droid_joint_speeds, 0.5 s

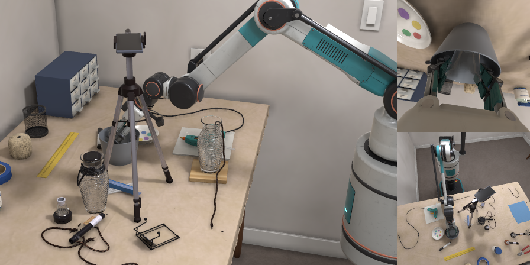R joints 9 65 137 3 55 -6, 908 -131 83, 58 -5 -82, 8 100 -1, 69. Torso joints 142. Camera 300 1512 1017, 17 -87 -47, -98 -21 3

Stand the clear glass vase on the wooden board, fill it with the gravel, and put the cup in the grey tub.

[0.00, 0.01, -0.01, -0.01, 0.00, 0.00, 0.30, 0.000]
